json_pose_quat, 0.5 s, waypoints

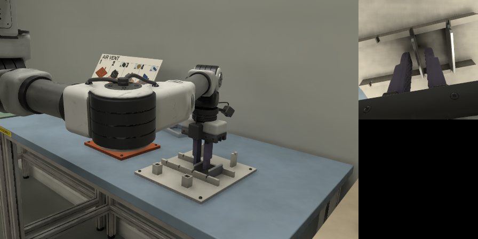R 600 -290 34, 0 0 -100, -9 -100 0, 20. Base. Camera -67 -678 346, 79 56 -25, 58 -81 4
{"arm": {"position": [0.600, -0.290, 0.034], "rotation": [0.001, 0.999, -0.045, 0.002], "gripper": 0.020}, "base": [0.000, 0.000, 0.000]}

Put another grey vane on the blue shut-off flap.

{"arm": {"rotation": [0.004, 0.999, -0.045, 0.006], "gripper": 0.000}}
